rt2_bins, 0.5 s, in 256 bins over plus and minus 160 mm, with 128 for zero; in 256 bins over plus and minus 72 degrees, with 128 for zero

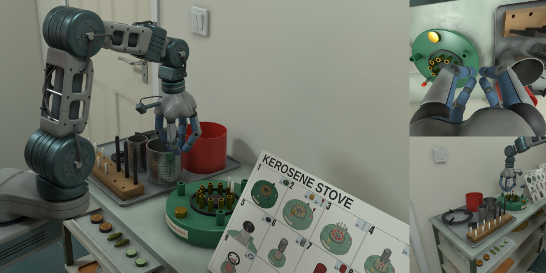R 480 -169 177, 7 -4 -100, 89 45 4, 16, tips 0 -18 157, 17 0 157, 0 18 158, -17 0 158. Camera -439 -1031 752, 70 59 -40, 65 -76 2

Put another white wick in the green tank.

0 104 217 142 129 131 145 229 128 128 128 128 128 128 128 128 128 128 128 128
